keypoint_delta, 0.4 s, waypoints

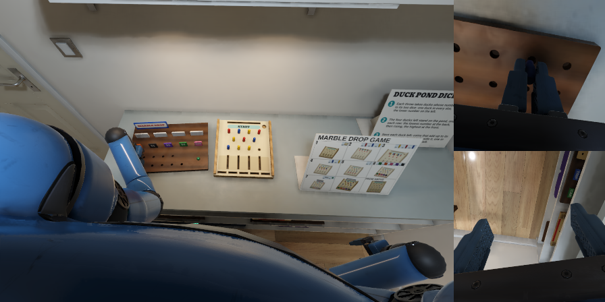R 479 749 -3, 0 100 0, -31 0 95, 94. L -428 819 406, 0 100 0, -100 0 -5, 12. Base. Camera 876, 0 87 50, 100 0 0

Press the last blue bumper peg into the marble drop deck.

R500500500 L652470522511500500487500498 B500500500
